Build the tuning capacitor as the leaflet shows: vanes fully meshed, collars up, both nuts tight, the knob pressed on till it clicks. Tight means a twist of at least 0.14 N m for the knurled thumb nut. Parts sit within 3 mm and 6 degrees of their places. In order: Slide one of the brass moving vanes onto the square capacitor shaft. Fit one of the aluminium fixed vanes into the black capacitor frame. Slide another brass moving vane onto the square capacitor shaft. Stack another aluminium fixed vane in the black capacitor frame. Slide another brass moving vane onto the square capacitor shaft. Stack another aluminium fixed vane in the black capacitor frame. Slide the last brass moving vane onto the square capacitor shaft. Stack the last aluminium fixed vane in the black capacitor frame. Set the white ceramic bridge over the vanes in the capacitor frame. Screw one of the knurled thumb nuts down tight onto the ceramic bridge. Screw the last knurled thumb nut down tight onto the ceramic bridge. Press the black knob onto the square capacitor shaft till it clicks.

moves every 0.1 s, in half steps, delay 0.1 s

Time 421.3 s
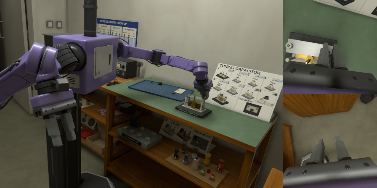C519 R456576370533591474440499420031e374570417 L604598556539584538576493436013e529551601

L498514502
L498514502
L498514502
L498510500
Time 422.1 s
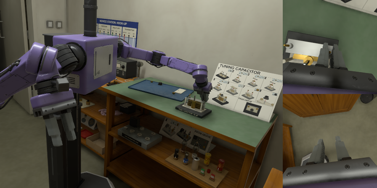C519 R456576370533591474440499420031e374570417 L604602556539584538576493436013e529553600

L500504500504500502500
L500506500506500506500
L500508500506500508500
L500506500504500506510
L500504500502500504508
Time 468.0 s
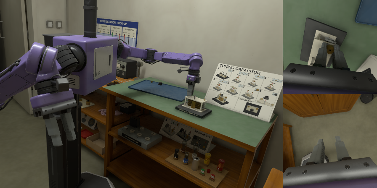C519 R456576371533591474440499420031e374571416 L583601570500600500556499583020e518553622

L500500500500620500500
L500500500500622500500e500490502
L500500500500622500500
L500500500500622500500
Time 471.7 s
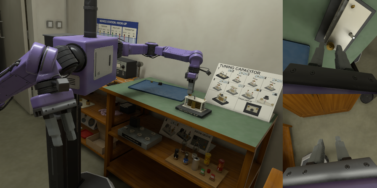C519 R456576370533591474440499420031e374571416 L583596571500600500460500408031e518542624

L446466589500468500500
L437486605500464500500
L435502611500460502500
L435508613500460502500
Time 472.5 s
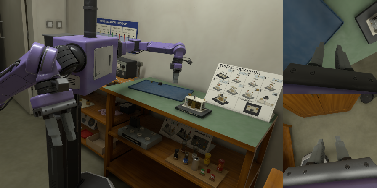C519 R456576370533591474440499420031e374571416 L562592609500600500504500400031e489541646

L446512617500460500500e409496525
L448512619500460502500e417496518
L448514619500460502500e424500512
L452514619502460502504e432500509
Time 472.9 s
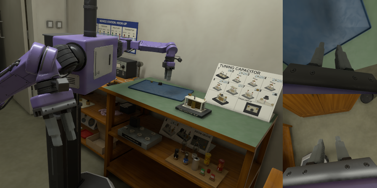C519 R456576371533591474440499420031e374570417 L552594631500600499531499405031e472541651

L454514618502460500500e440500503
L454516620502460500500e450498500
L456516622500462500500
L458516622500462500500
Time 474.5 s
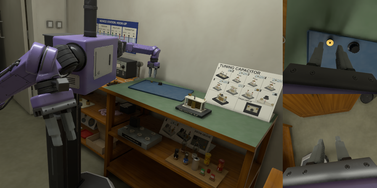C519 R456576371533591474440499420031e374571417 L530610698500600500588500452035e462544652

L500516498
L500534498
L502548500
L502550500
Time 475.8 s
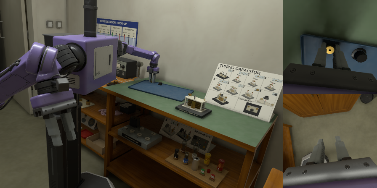C519 R456576371533591474440499420031e374571417 L530621698500600500587500452021e463547651

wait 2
L502476496500498500500
L507454488
L518436461500496500500
L531434432500492500500e486478503
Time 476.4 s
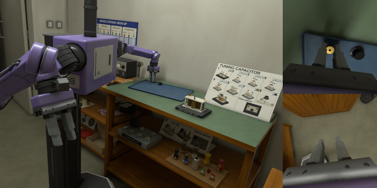C519 R456576371533591474440499420031e374571417 L531617698500600500588500452021e462546651

L544440410500490500500
L551452399500488500500
L555462393500488500500
L557466391498488500500
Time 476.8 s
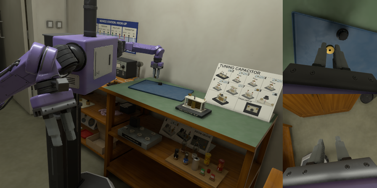C519 R456576370533591474440499420031e374570417 L538606683500600501590500457021e460543652

L557468389498488500500
L557470389498486500500
L557472389500486500500
L555472391500488500500
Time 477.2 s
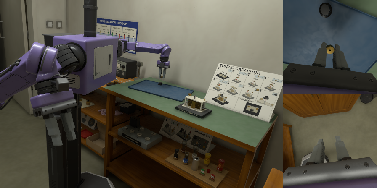C519 R456576371533591474440499420031e374570417 L548600662500600501594500465021e465543652

L555474391500488500500
L555476389498488500500
L557480389498486500500
L557482387498486500500
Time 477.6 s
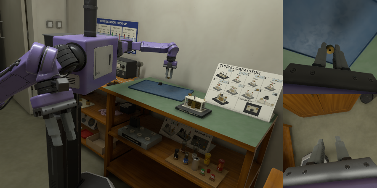C519 R456576371533591474440499420031e374570417 L559595642500600501596500473021e475542650

L557482387500488500500
L557484387500488500500
L557486389500488500500
L557486389500486498500
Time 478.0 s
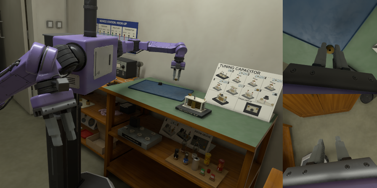C519 R456576371533591474440499420031e374570417 L569592621500600501598501481021e489540646

L557488389500486498500e580494454
L557490387500488498500
L557494387498488500500
L557494387498488500500
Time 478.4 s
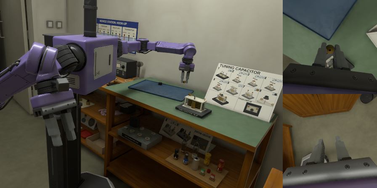C519 R456576371533591474440499420031e374571417 L580590600500600501599500490021e505538637

L557496387500486500500
L557498387500486498500
L557502389500486498500
L557506391500488498500
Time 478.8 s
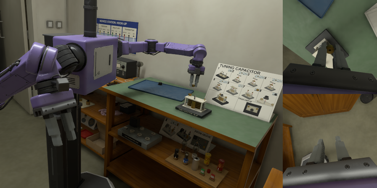C519 R456576371533591474440499420031e374571416 L590589578499600501600501499021e519537622

L555516395500488498500
L549526405500490498500
L533536436
L518536467500496498500
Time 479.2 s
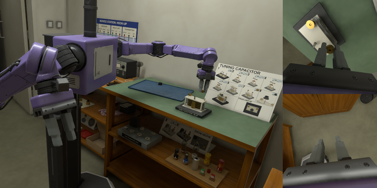C519 R456576370533591474440499420031e374571416 L600592558499600501600501506021e529538603

L508526492
hold
hold
hold
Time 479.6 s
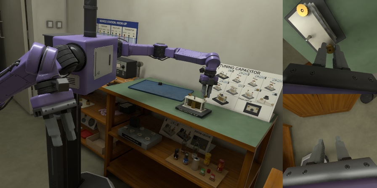C519 R456576371533591474440499420031e374571416 L602597554500600501600500508021e531540597

hold
L500502500
L500504502
L500506502498500502500
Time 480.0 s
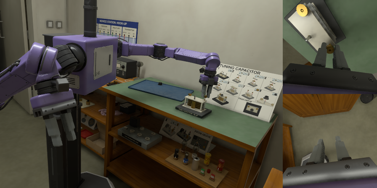C519 R456576370533591474440499420031e374571416 L602597554500600501600500508021e531540598

L500510502
L500512500
L500514500
L500512500
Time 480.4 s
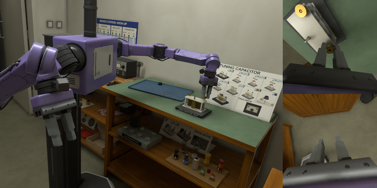C519 R456576370533591474440499420031e374571416 L602599554499600500600501508021e531541597

L500510500
hold
hold
L500502500500546500500
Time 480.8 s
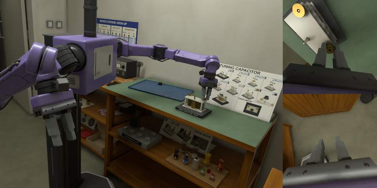C519 R456576371533591474440499420031e374571416 L602601554499600500600501508021e531542597

L500502500500592500500
L500502500500622500500
L500502500500626500500
L500502500500628500500
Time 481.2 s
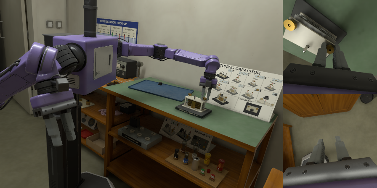C519 R456576370533591474440499420031e374571416 L602601554499600500593501463021e531541597

L500502500500628500500
L500502500498628500500
L500502500498628500500e502498500
L500502500500628500500
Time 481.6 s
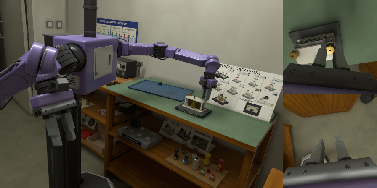C519 R456576370533591474440499420031e374571416 L603601554500600500536501407021e531539597

L500502500500628500500
L500502500498626502500
L500502500498626502500
L500502500498628502500
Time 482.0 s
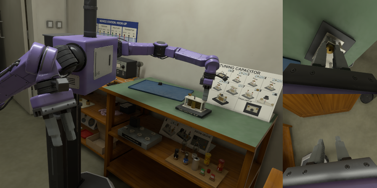C519 R456576370533591474440499420031e374571416 L603601554500600501456500410021e531538597

L500502500500628500500
L500502500498628500500
L500502500498628502500
L500502500500628502500
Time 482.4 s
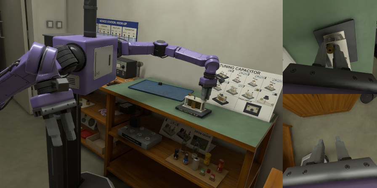C519 R456576371533591474440499420031e374571416 L603601554500600500404500471021e531536597

L500502500500626500500
L500502500500626502500
L500502500500628502500
L500502500500628502500e498504500
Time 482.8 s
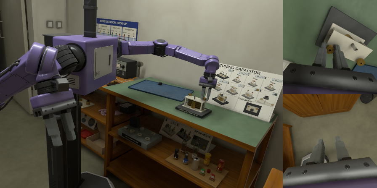C519 R456576371533591474440499420031e374571416 L602601554500600500413500550021e531535596

L500502500500620502510
L500502500500582502500
hold
L500498500500510500500
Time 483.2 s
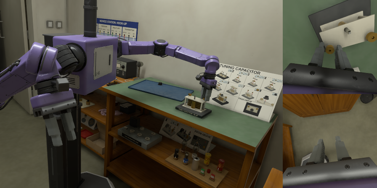C519 R456576371533591474440499420031e374571416 L602601554499600501469499595031e531535596

hold
hold
hold
L500500500500454500500
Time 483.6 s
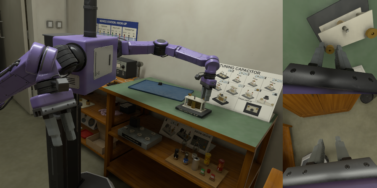C519 R456576370533591474440499420031e374571416 L602601554499600501474499596031e531535596

L500500500500410500500
L498500500500382500500
L498500500500376500500
L500500500500376500500
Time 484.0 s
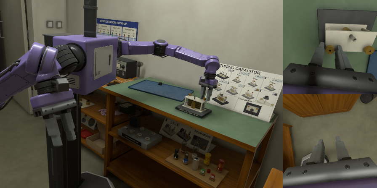C519 R456576370533591474440499420031e374571416 L602601554499600500427499569031e531536596

L500500500500374500500
L500500500502376498500
L500500500502376500500
L500500500500376500500
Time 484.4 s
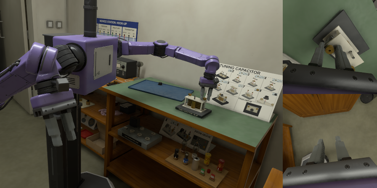C519 R456576370533591474440499420031e374571416 L602601554500600500400500495031e531536596

L500500500500374500500
L500500502502376500500
L500500500502376500500
L500500500500376498500e500512506
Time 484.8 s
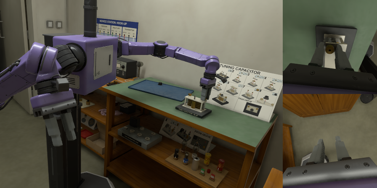C519 R456576371533591474440499420031e374571416 L602601554499600500434500425031e531537597

L500500500500374498500
L500500502500374500500
L500500500500376500500
L500500500502376500500
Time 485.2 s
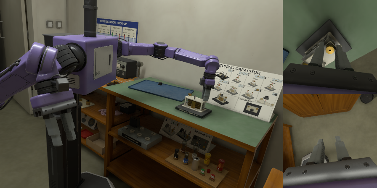C519 R456576371533591474440499420031e374571417 L603601554500600500509500400031e531539597

L500500498502376500500
L500500498500376500500
L500500500500376500500
L500500502500376500500
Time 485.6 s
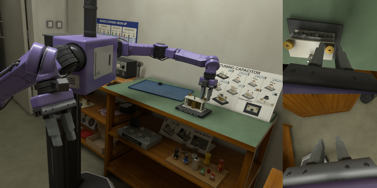C519 R456576370533591474440499420031e374571417 L602601554500600500578500437031e531540597

Re500502500 L500500502502374500500e500516500
L498500500502374500500
L500500500500376500500
L500500500500376500500
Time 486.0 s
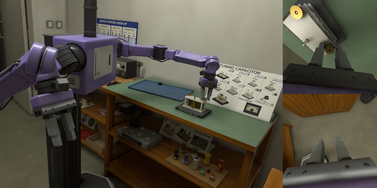C519 R456576370533591474440499420031e374571417 L602601554500600501599500513031e531543597

L500500500500376500500
L500500500500376500500
L498500500500382500500
L500500500500420500500
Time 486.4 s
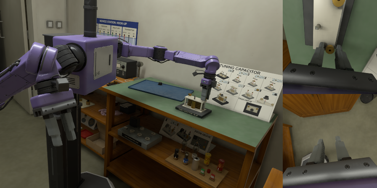C519 R456576370533591474440499420031e374571416 L602601554500600500560500580031e531544597

L500500500500462500500
hold
L500500500500500500469
hold
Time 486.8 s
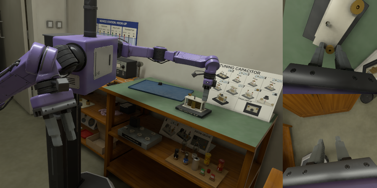C519 R456576370533591474440499420031e374571416 L602601554500600500537500593031e531545597

hold
hold
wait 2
L500500500500544500500
L500500500500588500500
